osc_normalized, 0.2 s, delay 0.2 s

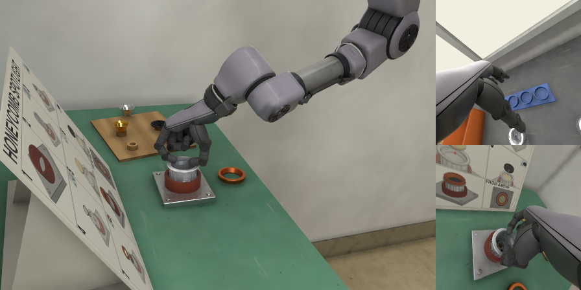R 310 -387 54, 6 4 -100, 61 -80 1, 12, tips 15 26 108, 22 62 109, 5 43 68, -12 41 60, -27 39 54. L 593 424 256, 0 0 -100, -100 0 0, 96, tips 15 12 123, 26 -105 124, 5 -106 125, -16 -106 122, -40 -102 103. Base. Camera 656 225 437, -52 -74 -43, -83 55 6

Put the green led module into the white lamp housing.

[0.000, 0.000, 0.000, 0.000, 0.000, 0.000, 0.83, 0.007, 0.007, -0.008, 0.000, -0.010, -0.006, 0.000, -0.002, -0.022, 0.001, 0.002, -0.020, 0.001, 0.002, -0.016, 0.000, 0.000, 0.000, 0.000, 0.000, 0.000, -1.00, 0.000, 0.000, 0.000, 0.000, 0.000, 0.000, 0.000, 0.000, 0.000, 0.000, 0.000, 0.000, 0.000, 0.000, 0.000, 0.000, 0.000, 0.000]
